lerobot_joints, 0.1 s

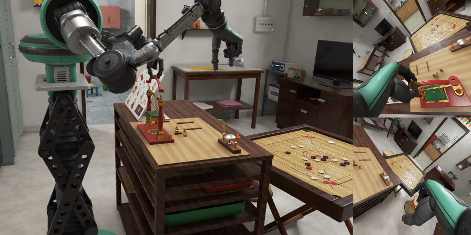R joints 24 56 11 101 73 -90 -16, 468 -413 430, 7 3 -100, 91 41 8, 44, tips 15 6 124, 15 87 126, 6 44 74, -10 40 66, -22 39 60. L joints 59 46 -71 131 33 -103 88, 395 115 306, 1 2 -100, -96 -29 -1, 16, tips 15 -29 124, 24 -59 125, 5 -61 125, -10 -43 56, -22 -42 51. Torso joints 460. Base. Camera -61 -1365 563, 35 89 -29, 94 -35 3
{"right_j1.pos": 23.8, "right_j2.pos": 56.0, "right_j3.pos": 11.4, "right_j4.pos": 100.8, "right_j5.pos": 72.7, "right_j6.pos": -89.7, "right_j7.pos": -16.3, "right_grip.pos": 46, "right_thumb_x.pos": 15.4, "right_thumb_y.pos": 5.9, "right_thumb_z.pos": 124.1, "right_index_x.pos": 15.1, "right_index_y.pos": 87.2, "right_index_z.pos": 125.8, "right_middle_x.pos": 6.2, "right_middle_y.pos": 43.5, "right_middle_z.pos": 74.1, "right_ring_x.pos": -10.0, "right_ring_y.pos": 40.4, "right_ring_z.pos": 66.0, "right_little_x.pos": -21.6, "right_little_y.pos": 39.3, "right_little_z.pos": 59.7, "left_j1.pos": 59.1, "left_j2.pos": 45.9, "left_j3.pos": -71.1, "left_j4.pos": 131.5, "left_j5.pos": 32.7, "left_j6.pos": -103.3, "left_j7.pos": 88.5, "left_grip.pos": 17, "left_thumb_x.pos": 15.4, "left_thumb_y.pos": -28.8, "left_thumb_z.pos": 124.1, "left_index_x.pos": 24.0, "left_index_y.pos": -59.5, "left_index_z.pos": 125.5, "left_middle_x.pos": 5.4, "left_middle_y.pos": -60.6, "left_middle_z.pos": 125.1, "left_ring_x.pos": -10.0, "left_ring_y.pos": -43.0, "left_ring_z.pos": 55.8, "left_little_x.pos": -22.0, "left_little_y.pos": -41.6, "left_little_z.pos": 50.7, "t1.pos": 460.1, "forward.pos": 0.0, "left.pos": 0.0, "turn_left.pos": 0.0}

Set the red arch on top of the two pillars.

{"right_j1.pos": 23.7, "right_j2.pos": 56.0, "right_j3.pos": 11.5, "right_j4.pos": 100.8, "right_j5.pos": 72.7, "right_j6.pos": -89.7, "right_j7.pos": -16.3, "right_grip.pos": 47, "right_thumb_x.pos": 15.3, "right_thumb_y.pos": 5.9, "right_thumb_z.pos": 124.0, "right_index_x.pos": 15.0, "right_index_y.pos": 87.3, "right_index_z.pos": 125.8, "right_middle_x.pos": 6.2, "right_middle_y.pos": 43.5, "right_middle_z.pos": 74.2, "right_ring_x.pos": -9.3, "right_ring_y.pos": 39.9, "right_ring_z.pos": 66.2, "right_little_x.pos": -21.4, "right_little_y.pos": 39.4, "right_little_z.pos": 59.7, "left_j1.pos": 58.8, "left_j2.pos": 46.3, "left_j3.pos": -71.4, "left_j4.pos": 131.8, "left_j5.pos": 32.0, "left_j6.pos": -102.4, "left_j7.pos": 88.4, "left_grip.pos": 2, "left_thumb_x.pos": 17.0, "left_thumb_y.pos": -42.5, "left_thumb_z.pos": 120.3, "left_index_x.pos": 22.2, "left_index_y.pos": -52.3, "left_index_z.pos": 122.7, "left_middle_x.pos": 5.4, "left_middle_y.pos": -53.8, "left_middle_z.pos": 122.2, "left_ring_x.pos": -10.1, "left_ring_y.pos": -43.2, "left_ring_z.pos": 55.7, "left_little_x.pos": -21.7, "left_little_y.pos": -41.5, "left_little_z.pos": 50.6, "t1.pos": 460.1, "forward.pos": 0.1, "left.pos": -0.2, "turn_left.pos": 0.0}
